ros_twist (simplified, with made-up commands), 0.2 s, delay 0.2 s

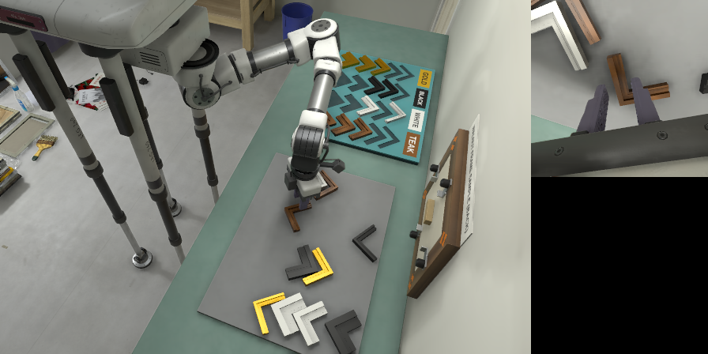R 597 -149 54, 0 0 -100, 64 -77 0, 30. Base. Camera 721 -730 896, -22 58 -79, 93 36 0

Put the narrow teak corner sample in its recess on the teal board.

twist: {linear: {x: 0.001, y: 0.001, z: -0.048}, angular: {x: 0.00, y: 0.00, z: 0.00}}
gripper: {position: 0.030}
cmd_vel: {linear: {x: 0.000, y: 0.000}, angular: {z: 0.00}}
